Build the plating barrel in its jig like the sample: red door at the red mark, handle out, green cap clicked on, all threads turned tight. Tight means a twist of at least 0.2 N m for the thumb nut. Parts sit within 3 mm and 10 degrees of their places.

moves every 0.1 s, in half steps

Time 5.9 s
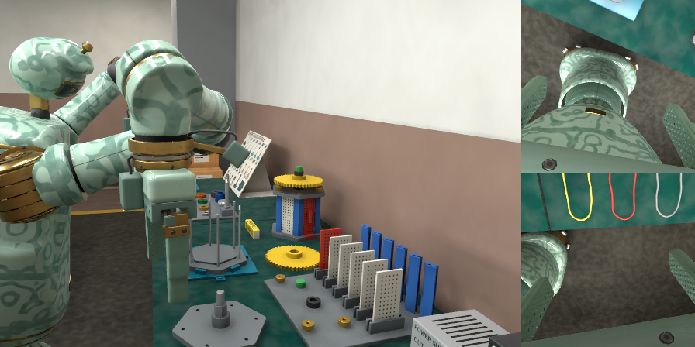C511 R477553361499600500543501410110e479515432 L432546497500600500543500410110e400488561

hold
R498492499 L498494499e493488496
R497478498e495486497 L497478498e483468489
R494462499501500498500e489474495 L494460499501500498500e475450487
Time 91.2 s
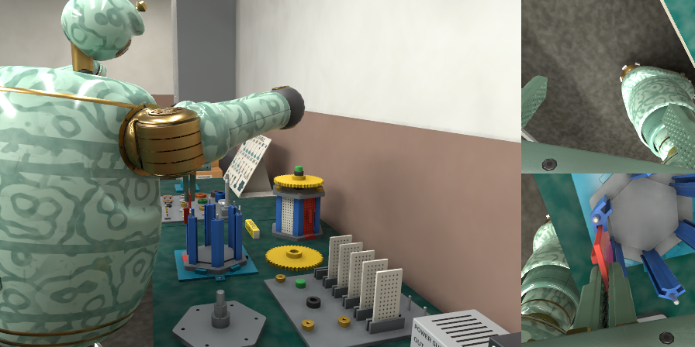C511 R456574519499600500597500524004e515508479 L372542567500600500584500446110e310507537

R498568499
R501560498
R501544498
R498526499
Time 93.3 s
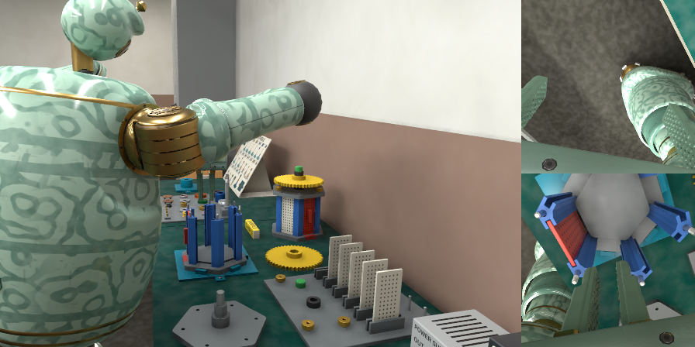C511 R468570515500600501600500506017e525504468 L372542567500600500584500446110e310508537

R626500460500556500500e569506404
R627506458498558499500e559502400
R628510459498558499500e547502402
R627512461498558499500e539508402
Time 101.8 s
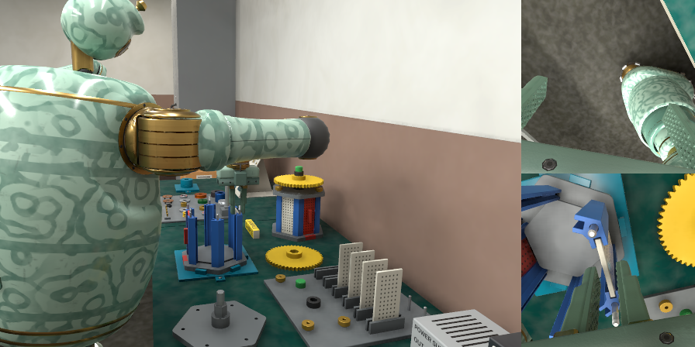C511 R488582527499600500597501525017e528523468 L372542567500600500584500446110e310507537

R516432489500490500505
R537442474500476500500
R563462454500460500500
R591486436500442500500
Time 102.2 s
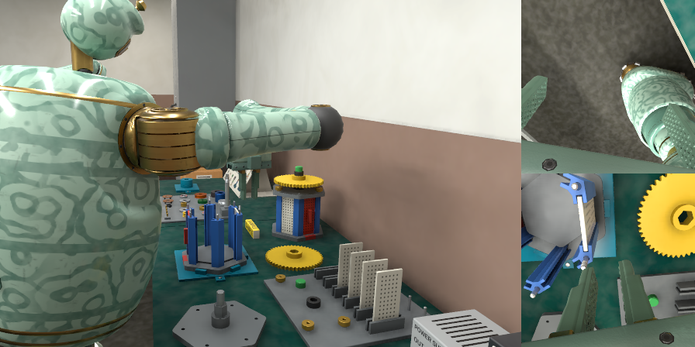C511 R499571520499600501588500547022e533517460 L372542567500600500584500446110e310507537

R606502427500432500500
R608510423498430499500
R608514423498428499500
R608514423498428499500
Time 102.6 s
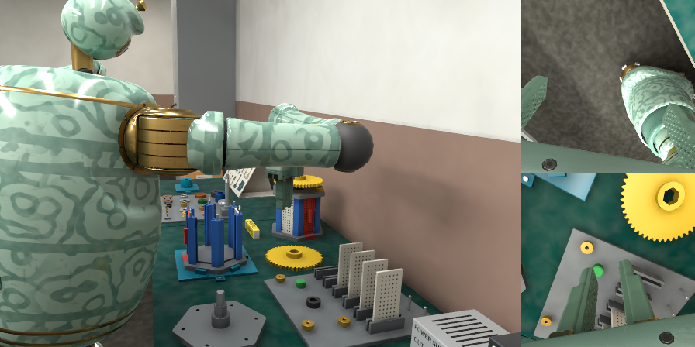C511 R523573503499600501552500586022e543523437 L372542567500600500584500446110e310507537

R611514423498430499500
R611514423499428497500
R608514423499428497500
R608514423498428499500
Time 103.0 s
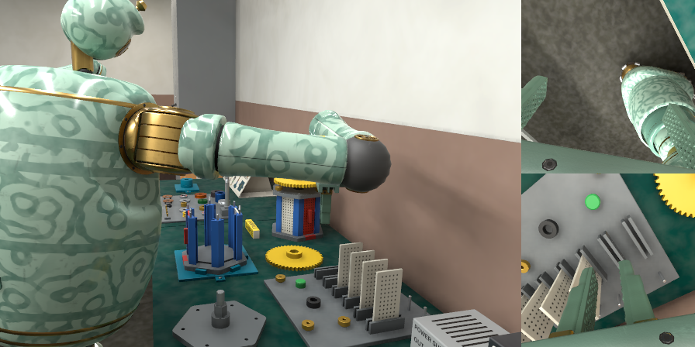C511 R547576486500600500500500600022e545527417 L372541567500600500584500446110e310507537

R595516434500438500500
R567522452501456498500
R538520472499474497500
R516510489
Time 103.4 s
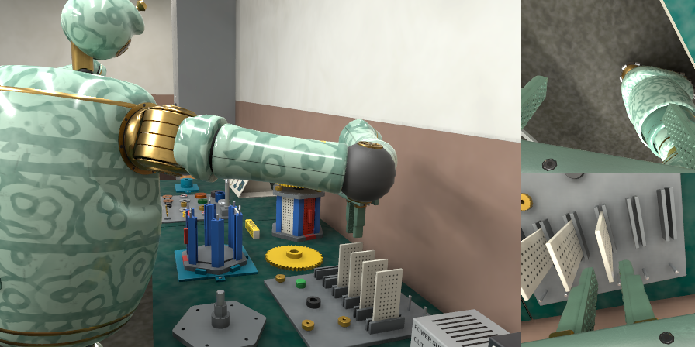C511 R560580476500600500471500596022e544529407 L372541567500600500584500446110e310507537

hold
hold
hold
hold
R498510499500498500500
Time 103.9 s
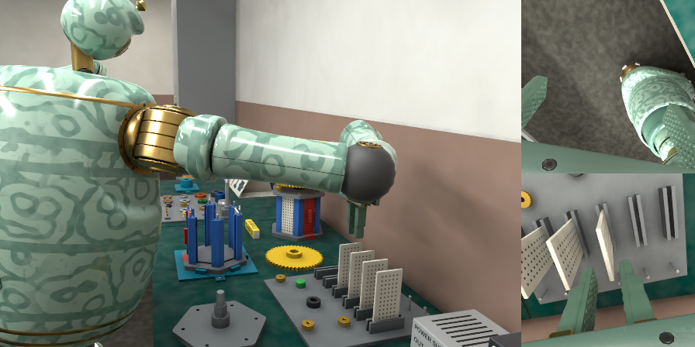C511 R560580476501600500471501596022e544529407 L372541567500600500584500446110e310507537

R497522498
R497532498
R498534499
R498530499
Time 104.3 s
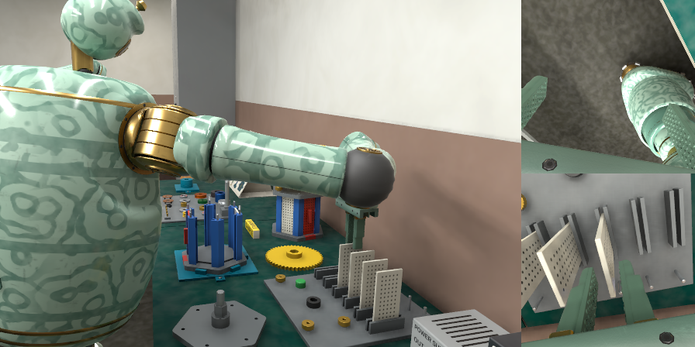C511 R559587476501600499470501595022e544531406 L372541567500600500584500446110e310507537

R498526499
R500514500
hold
hold
R499500497501500498478
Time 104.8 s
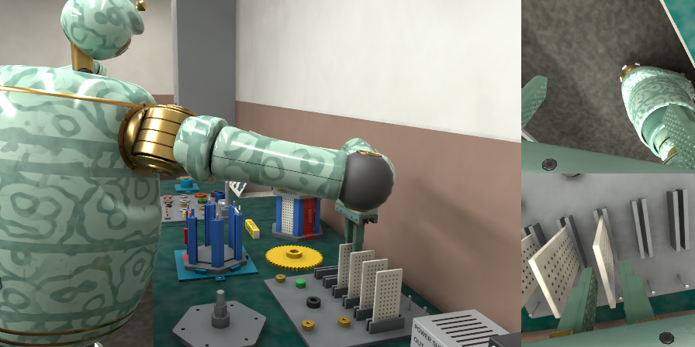C511 R559590476501600499470501595022e544532407 L372541567500600500584500446110e310507537

hold
hold
R500498500
hold
